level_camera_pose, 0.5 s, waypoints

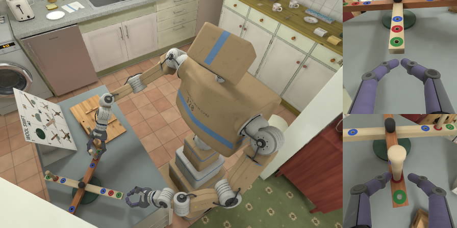R -410 1005 481, -27 68 -68, -93 0 37, 30, tips 0 -24 146, 0 23 146. L -201 1042 268, -81 56 17, 21 0 98, 2, tips 0 10 146, 0 -9 146. Base. Camera 1100, 1 80 60, 100 -1 0
R398751370473568432407500537030t500500500i500500500 L450761317419556517521500598002t500500500i500500500 B500500500

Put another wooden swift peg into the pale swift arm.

R405740393464565433412500548030 L450760317419556517521500598002
